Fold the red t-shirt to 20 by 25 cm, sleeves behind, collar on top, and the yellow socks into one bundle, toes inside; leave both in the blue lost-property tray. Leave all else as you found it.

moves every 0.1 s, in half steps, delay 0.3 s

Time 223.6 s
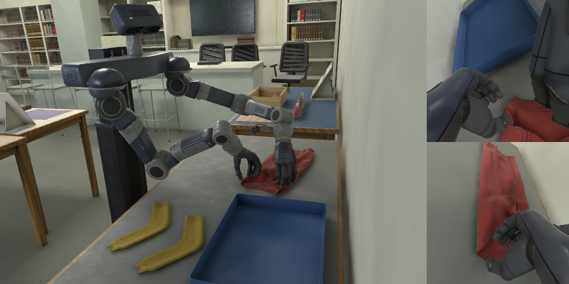C518 R521635553501600501580498561031t515524624i521570625m504570625r487570622l472573609e438619554 L552633536501600504511496599029t515474624i521430625m504429625r488429622l472427609e525581630

R498510500 L498510500
R498502500
hold
hold
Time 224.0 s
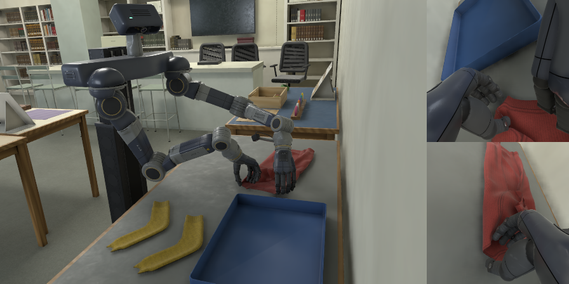C518 R521640553501600501580499560032t515523624i521570625m504570625r487570622l472573609e435621554 L552640535500600504512496599033t515477624i521429626m504429625r488429622l472427609e524583628

R498500500 L496500501
R498502500 L496502501
R498506500 L498506500
R498506498 L498508500
R498506498 L498508500
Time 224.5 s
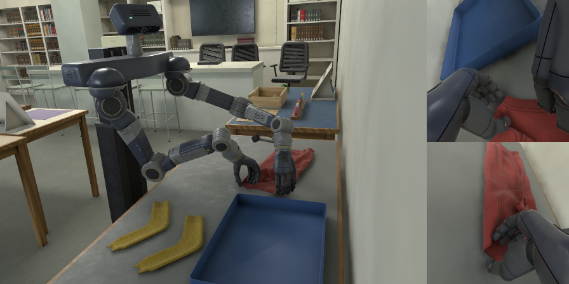C518 R521641553501600501580498560032t515523624i521570625m504570625r487570622l472573609e434621554 L552641535501600504511496599033t515477624i521429626m504429625r488429622l472427609e524584628

R498508498 L498508500
Ri500500501
hold
hold
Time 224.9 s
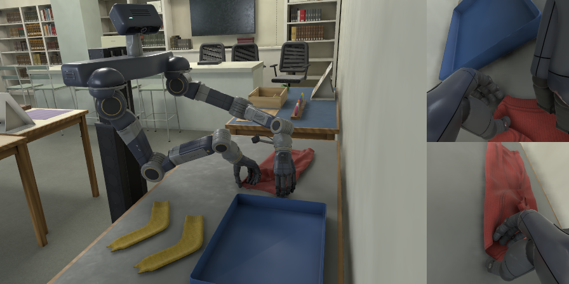C518 R521642553502600501580498560032t515523624i521570625m504570625r487570622l472573609e434621553 L552642535501600503511497599032t515477624i521430625m504429625r488429622l472427609e523584628

hold
R498508498500500502500 L498508502
R496508499502498500500
R496506499502498498500i500502500 Li501498500
L498506502500500500500
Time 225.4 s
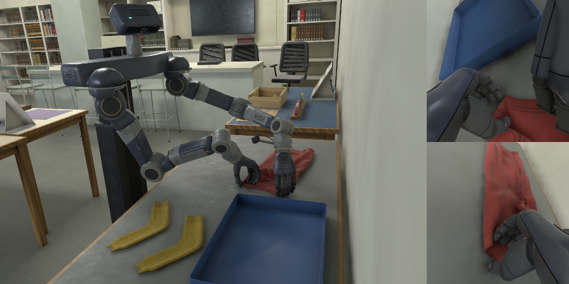C518 R521642553502600501580497560032t515523624i521569625m504570625r487570622l472573609e434621553 L552642535501600503511497599033t515478624i521430625m504429625r488429622l472427609e523584628

R498506498
Lt499499501
Ri500502501 Li500499501
hold
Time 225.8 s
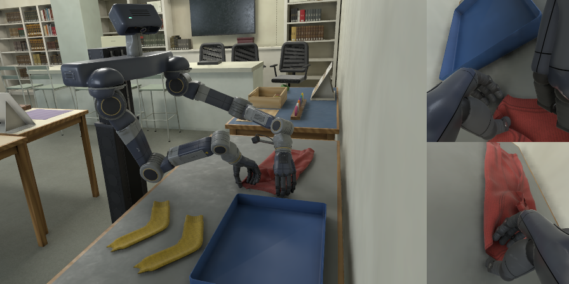C518 R521642553504600503579495561031t515524624i521570625m504570625r487570622l472573609e433622553 L552642535500600503511497599033t515477624i521429625m504429625r488429622l472427609e523585628

Rt500499501
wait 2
Rt500504500i500496500m500497500r500495500l500496500 Lt500493499i500505500m500504500r500505500l500504500
Rt500506500i500494500m500496501r500494500l500495500 L498508500t500492499i500506500m500505500r500506500l500505500
Ri500494500r500494500l500495500 Li500507499l501505500
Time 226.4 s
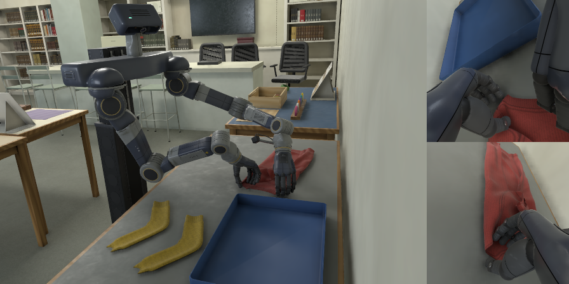C518 R521642553504600503579495561031t515524625i521570626m504570625r487570622l472573609e433621553 L552642535500600503511497599032t515477625i521429626m504429625r488429622l472427609e523585628

Rt500507499i500493499m500495500r500494500l500495500 Lt500495500i500508499m500505500r500506500l501506500
Rt500506500i500493500m500494500r500494500l500495500 Lt500496500i500507499m500505500r500506500l500506500
R496508499t500505500i500493500m500494500r500494500l500495500 Lt500496500i500505500m500505500r500506500l500505500
Rt500504500i500494500m500495500r500494500l500495500 Lt500495500i500504500m500505500r500506500l500506500
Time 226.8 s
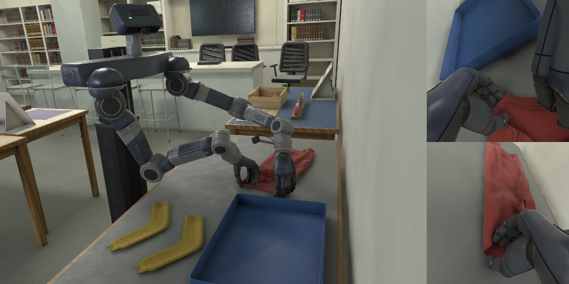C518 R521642553504600503579495561023t515529625i521566626m504566626r487564622l472568609e433621553 L552642535500600502511498599022t515471624i521433626m504434625r488434622l472432609e523585628

Rt500505500i500497499m500494500r500494500l501495500 Lt500495500i500504500m500505500r500506500l500506500
R495510497t500505500m500494500r500494499l501495500 Lt500499500i500505500m500505500r500506500l500506500
Rt500505500i500499499m500494500r500494499l500495500 Li500505500m500505500r500506499l500506500
Rt500506500m500494500r500494500l500495500 L498506500i499505500m500505500r500506499l500506500
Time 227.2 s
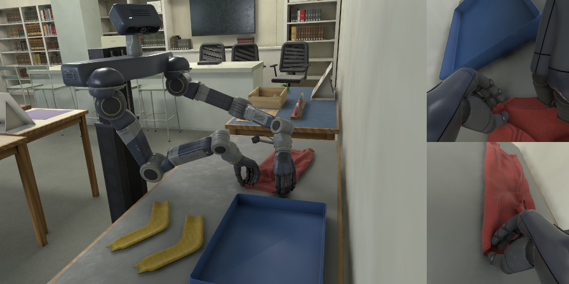C518 R521641553504600503579495561011t515535625i521561626m504560626r487557622l472561609e433621553 L552642535500600503511497599013t515468625i521440625m504440625r488442622l472439609e523584628

Rt500506500m500494500r500495500l500495500 Li499506500m500505500r500505500l500506500
Rt500507499m500493499l500495500 L498506500i500506500m500505500r500504500l500506500
Rt500507499m500499499l500495500 Li500507499m500505500r500503500
Rt501508497i500496499m500497498r500502500l500499500 Lt500496499m500501499
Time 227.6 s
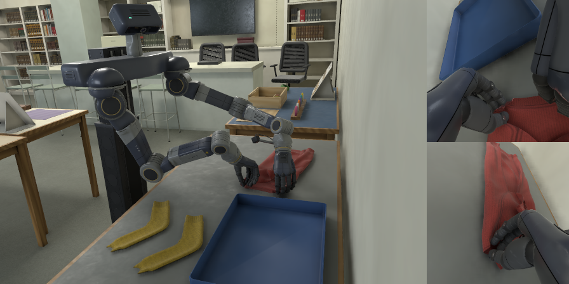C518 R521642553504600503579495561004t515539625i521561625m504554626r487551622l472556609e433621553 L552642535500600503511497599009t515469625i521444626m504446625r488448621l472446610e523584628

Rt503519492i500490497m501494497r500502500 Lt501483495i499509497m500503498
R496510499t504529484i499484494m501490495l500501500 Lt503470489i498515494m500506496
Rt504527484i499484494m501490495 L498508500t504463483i498519491m500509495
hold
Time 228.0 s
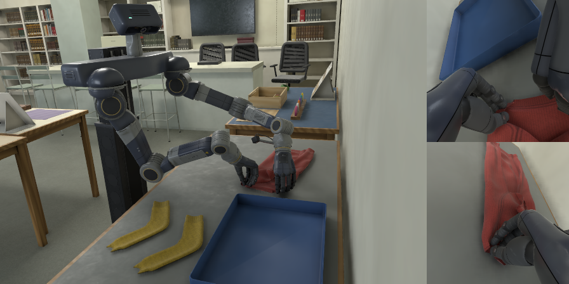C518 R521642553504600503579495561000t515545625i521560625m504551625r487548621l472551609e433622553 L552642535500600503511497599004t515469625i521449626m504451626r488453622l472451610e523585628

Rt504523486
R498510498i499484493 L498506500i499519491m503509496
hold
Lt504466484
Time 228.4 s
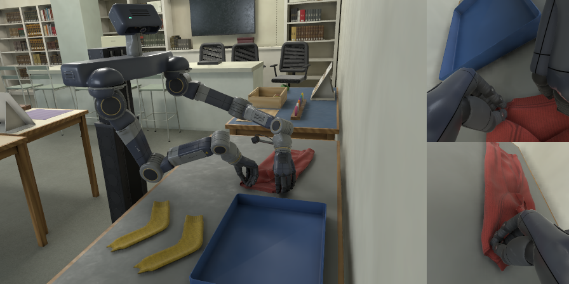C518 R521642553504600503579495561000t515553621i521558625m503548624r487549621l472552609e433622553 L552642535501600503511497599000t515463624i520450625m502452624r488453621l472452610e523585628

hold
R496508499
hold
Lm499510495
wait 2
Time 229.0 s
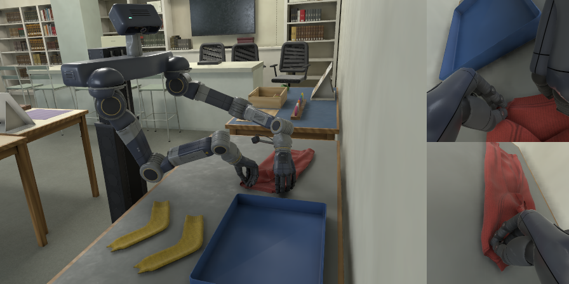C518 R521642553504600503579495561000t515553621i521558625m503548624r487549621l472552609e433621553 L552642535501600503511497599000t516463624i522450625m506451625r488453621l472452610e523585628

Li497520490
Lt504466483
hold
R496510501 Li497521490
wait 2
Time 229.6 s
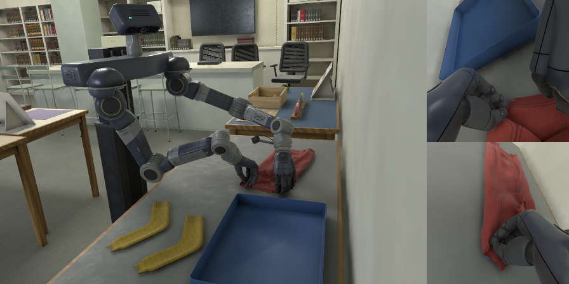C518 R521642553504600503579495561000t515554621i521558625m503548624r487549621l472552609e433622553 L552642535501600503511497599000t515462624i521450626m502453625r488453621l472452610e523585628

hold
R496508499
R496498499500502502500t504516490i499487495m501496497r500503500l500502500
R496490501500506502500t502496499i499498498m500507500r500511501l499508501
R498480500500510500500t501478503i500509500m500515500r500516501l499516501
R496476501500514500500t500472504i500512500m500518501r500519501l500516500
R496482503500518500500t499474504i500511501m500513501r500512499
R496492503500520500500t499485502m501511501r500507499l501507499
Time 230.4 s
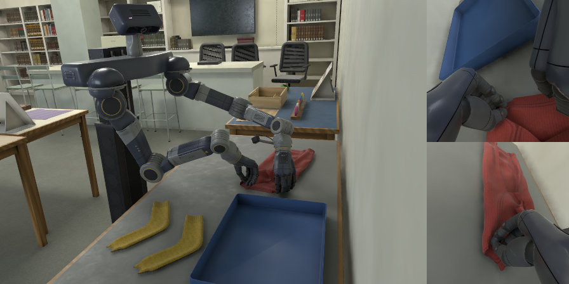C518 R521641553503600503581495558000t516552620i521560625m504550623r487556622l471556610e433622553 L552642535500600503511497599000t515463624i521450625m502453625r488453621l472452610e523585628

R495496505500520500500l501505499
R493496506500522500500t500497500l501504500
R493498506500522500500m500501500
R493498506500520498500
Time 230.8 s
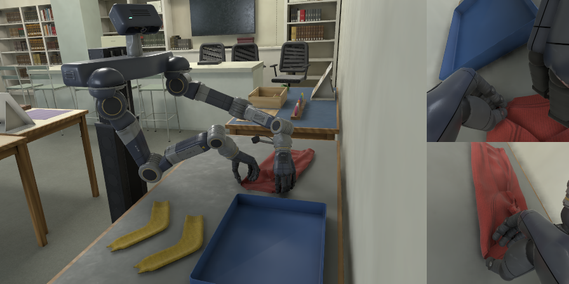C518 R521637554504600503588495547031t515524624i521571625m504569625r487571621l472571609e431622554 L552642535500600503511497599000t515463624i521450625m502453625r488453621l472452610e523585628

R493498506500520498500
R493498506500520500500
R493500506500520500500
R495500503500520500500
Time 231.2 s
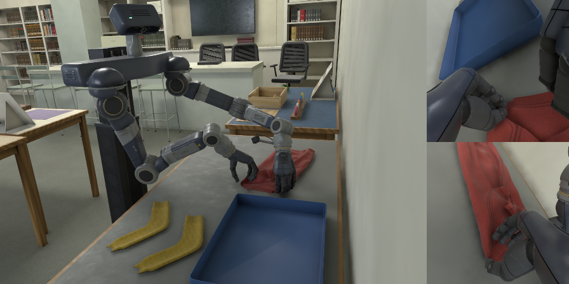C518 R519637555505600502595495532034t515522624i521571625m504571625r487572621l473574609e427623555 L552642535500600503511497599000t515463624i521450625m502453625r488453621l472452610e523585628

R494506501500518500500
R496514501500512500500
R496522501500508500500
R496524501500506500500
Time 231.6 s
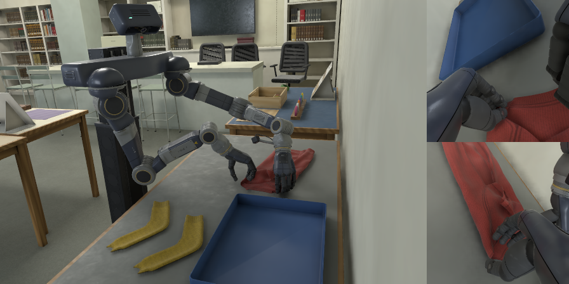C518 R518637556505600501598495517034t515522624i521571625m504571625r487572621l473574609e424624555 L552642535500600503511497599000t515463624i521450625m502453625r488453621l472452610e523585628

R498514500
hold
hold
hold
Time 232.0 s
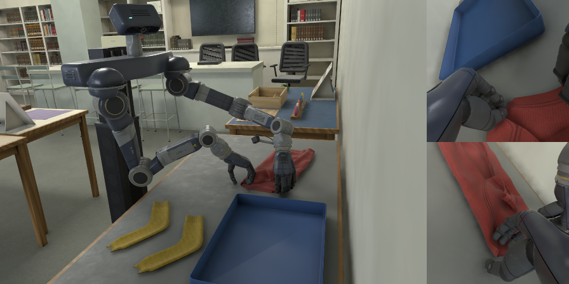C518 R518641556505600501599495511034t515522624i521571625m504571625r487572621l473574609e421625554 L552642535500600503511497599000t515463624i521450625m502453625r488453621l472452610e523585628

hold
R500502498
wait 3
R500502498
R500504498
R500506498i499500501
R498506498
hold
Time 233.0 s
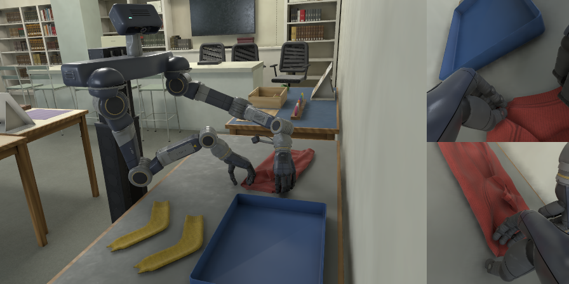C518 R518642556505600501599495511034t515522624i521571625m504571625r487572621l473574609e420626554 L552642535500600503511497599000t515463624i521450625m502453625r488453621l472452610e523585628

R498508498i500501500
Rt500501500
Ri500502500
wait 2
Rt500505500i500495500m500496500r500495500l500496500
hold
Ri500495500m500496500r500495500l500496500
Rt500505500i500494500m500495500r500495500l500495500
Rt500504500i500494500r500495500l500495500
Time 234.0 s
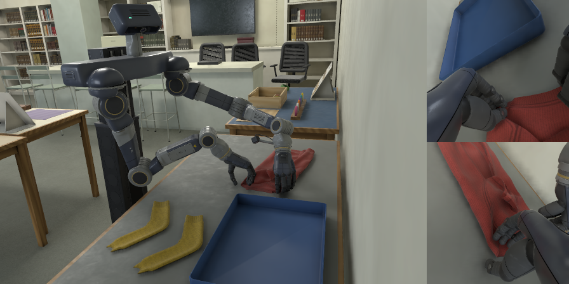C518 R518642556506600501599494511034t515522624i521570625m504571625r487571621l473573609e420626554 L552642535501600503511497599000t515463624i521450625m502453625r488453621l472452610e523585628

Rt500504500i500493499m500495500r500495500l500495500
Rt500504500i500498499m500495500r500495500l500494500
Rt500504500m500495500r500495500l500494500
Rt500504500m500495500r500495500l500494500
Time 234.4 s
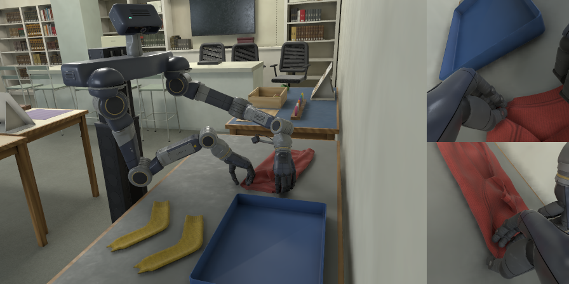C518 R519642556506600501599494511024t515527624i521567626m504565625r487565622l472568610e420626553 L552642535500600503511497599000t515463624i521450625m502453625r488453621l472452610e523585628

Rt500505500m500495500r500495500l500494500
Rt500505500i500501500m500495500r500495500l500494500
R496510499t500505500m500499500r500495500l500494500
Rt500505500r500495500l500494500
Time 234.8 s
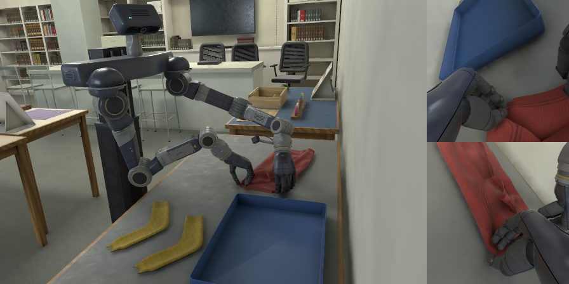C518 R518642556506600501599494511015t515532625i521564625m504560625r487558622l472560610e420626553 L552642535500600503511497599000t515463624i521450625m502453625r488453621l472452610e523585628

Rt500505500r500495500l500494500
R496510499t500505500r500495500
Rt500506500i500502501
Rt500507500
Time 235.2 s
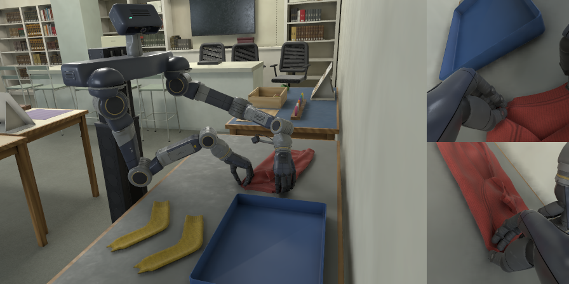C518 R519642556506600501599494511009t515538625i521564625m504559625r487552622l472553610e420626553 L552642535500600503511497599000t515463624i521450625m502453625r488453621l472452610e523585628

hold
Rt501513495i500494499m500496499r500509500l501510500
Rt503526488i500486496m500490497r500507500l501508500
Rt504535481i499481493m500487495
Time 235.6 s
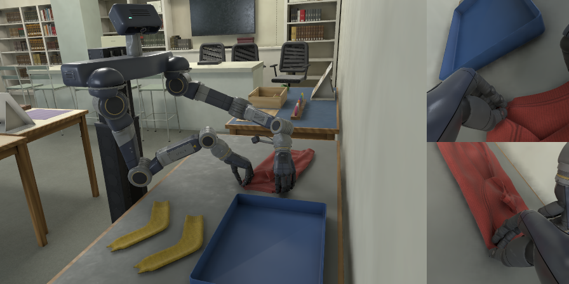C518 R518642556506600501599494511006t515542626i521565625m504559626r487547622l472549610e420626553 L552642535501600503511497599000t515463624i521450625m502453625r488453621l472452610e523585628

Rt504533483
Ri499483494
hold
Rl500499500
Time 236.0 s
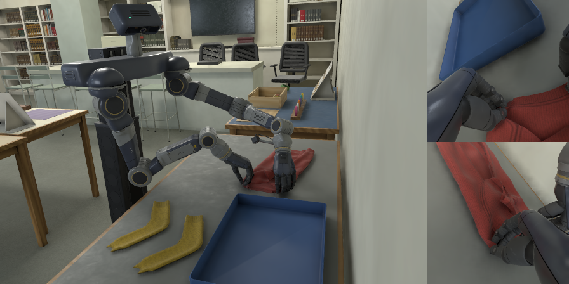C518 R519642556506600501599494511000t515547624i521563625m504558625r487553622l473556610e420626553 L552642535500600503511497599000t515463624i521450625m502453625r488453621l472452610e523585628

Rt505532483m502488495
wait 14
R495504497 L498500500
R497498495500498502500 L500494498
R496488491500496502500 L501484496500498500500
R495476487498496502500 L499472494498496500500
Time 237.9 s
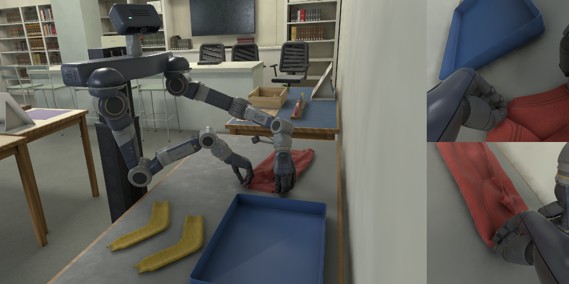C518 R518642556506600501599494511000t515548624i520563625m504559626r487554622l473556610e420626553 L552642535500600503511497599000t515462624i521450625m502453625r488453621l472452610e523585628

R497468484498494502500i500482494 L499466494498494500500
R496466482500492502500 L501464494498492500500
R498466480500490500500 L504464489498492500500
R499466476500490500500 L503466487500490500500
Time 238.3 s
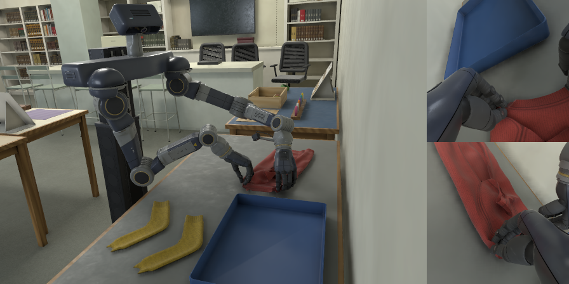C518 R518638554505600501599495514000t515548624i520563625m504559626r487554622l473556610e422625554 L552638534500600502509498600000t515462624i521450626m502453625r488453621l472452610e524584628

R497468474500490500500m500487495 L503468485500490500500
R497470474500490500500 L503470485498490498500
R497474476500492500500 L501474487498492498500
R499478478500492500500t504533482i499482493r500499500 L501478487500492500500e506482489
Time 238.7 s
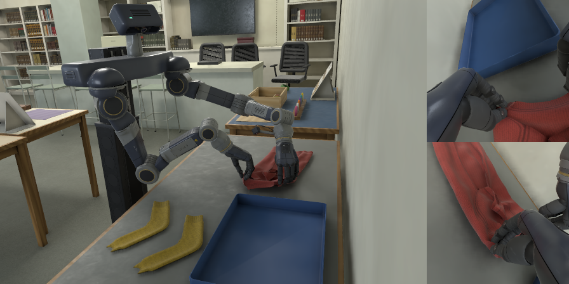C518 R518631549504600501598496521000t515547624i521563625m504559626r487554622l473556610e428623555 L553631532499600502502498600000t515462624i521450626m502453625r488453621l472452610e525580628

R498484482500494500500 L502484489500494500500
R497488486500496500500 L500488492
L499492496500498500500
hold
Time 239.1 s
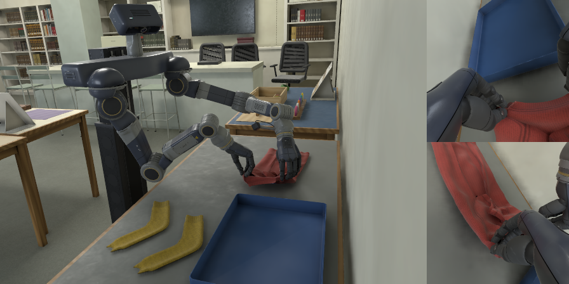C518 R518626544504600501596496527000t515547624i521563625m503558626r487553622l473556610e433621554 L554626529500600501496499600000t515462624i521450626m502453625r488453621l472452610e526577626

R498498500
hold
hold
R498500500
hold
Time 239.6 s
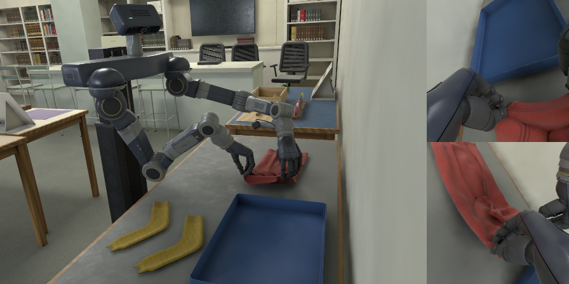C518 R518625543504600501596496528000t515547624i520563625m503558626r487553622l473556610e435621554 L555624528499600501495499600000t515462624i521450626m502453625r488453621l472452610e526576625

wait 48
R496492491 L494494491
R494484481 L492488481
R493480477 L493486477
R494482479 L494486479
R496488489 L493490487
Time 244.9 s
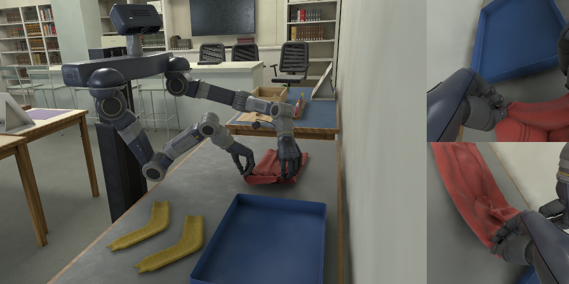C518 R518624542504600501596496528000t515547624i520563625m502558626r487553622l473556610e435621554 L554624528499600501495499600000t515462624i521450626m502453625r488453621l472452610e526576625

hold
R498498500
hold
hold
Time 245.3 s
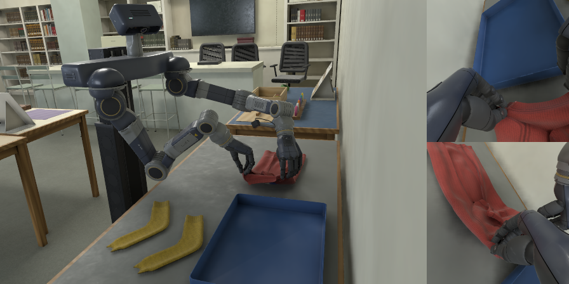C518 R517621538504600501596496528000t515547624i520563625m502558626r487553622l473556610e438619553 L553622523499600501495499600000t515462624i521450626m502453625r488453621l472452610e526574621

B501499500
B508494500
B520486501
L501502494500500500500 B532478501
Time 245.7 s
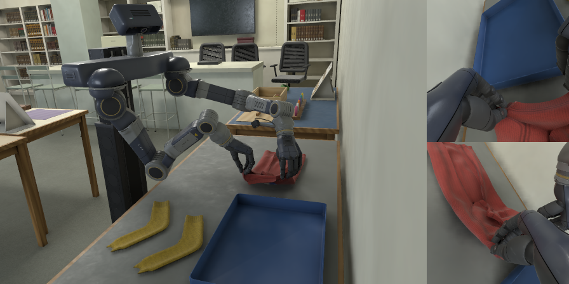C518 R517621538504600501596496528000t515547624i520563625m502558626r487553622l473556610e438619553 L553622523499600501495499600000t515462624i521450626m502453625r488453621l472452610e526574621

B539473501
B539472501
B533476502
B521485501
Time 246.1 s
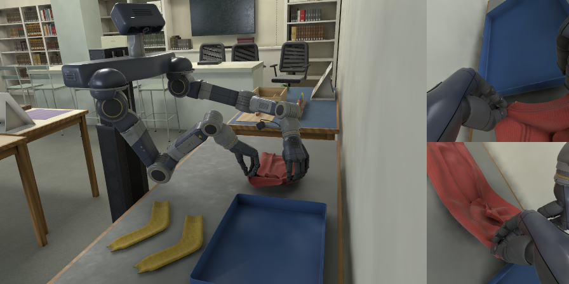C518 R523621528504600501596496528000t515547624i520562625m503558626r487553622l473555610e443619544 L559622513500600500494500600000t515462624i521450626m502453625r488453621l472452610e530574612

B508493500
B501492500
B501482500
B505469500
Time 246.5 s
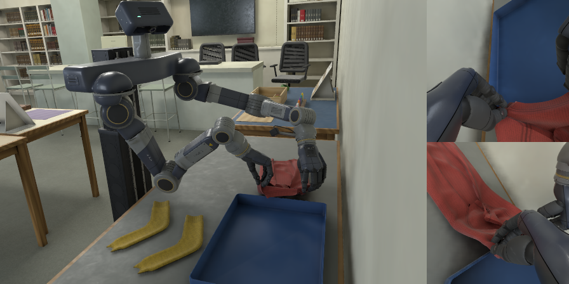C518 R530622513504600502596496529000t515547624i520562625m502558626r487553622l473556610e450619529 L566623499499600501494499600000t515462624i521450626m502453625r488453621l472452610e538574598

B508457500
B509447500
B510441500
B511438500
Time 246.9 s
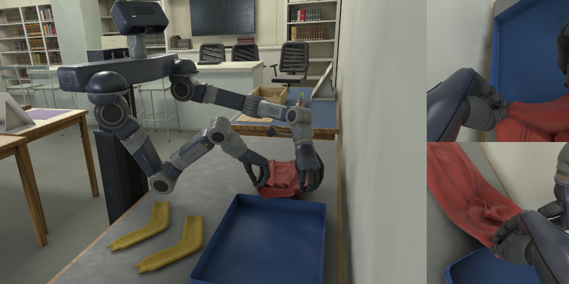C518 R526621506504600501596496529000t515547624i520562625m502558626r487553622l473556610e448619522 L562621492499600500494500600000t515462624i521450626m502453625r488453621l472452610e535574591

B511438500
B510439500
B509443500
B508449500
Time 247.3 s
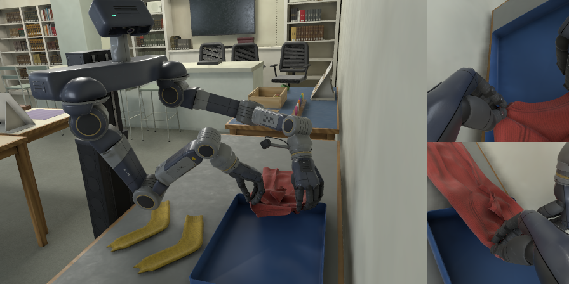C518 R517621480504600501596496529000t515547624i520562625m503558626r487553622l473556610e440619498 L554622465500600500494500600000t515462624i521450626m502453625r488453621l472452610e527574566

B507458500
B506468500
B504480500
B501492500
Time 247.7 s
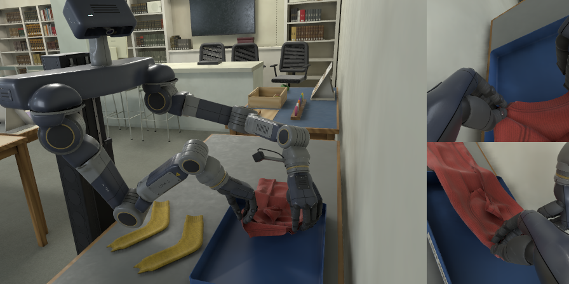C518 R509621456504600502596496529000t515547624i520562625m503558626r487553622l473555610e431619474 L546622442500600501494499600000t515462624i521450626m502453625r488453621l472452610e519574543

hold
hold
hold
hold
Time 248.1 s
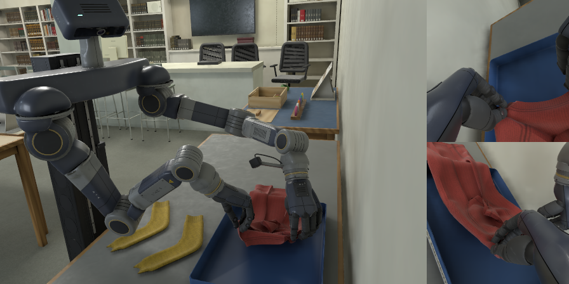C518 R507621449504600502596496529000t515547624i520562625m503558626r487553622l473555610e428619465 L544622435500600501494499600000t515462624i521450626m502453625r488453621l472452610e516574533

hold
hold
hold
hold
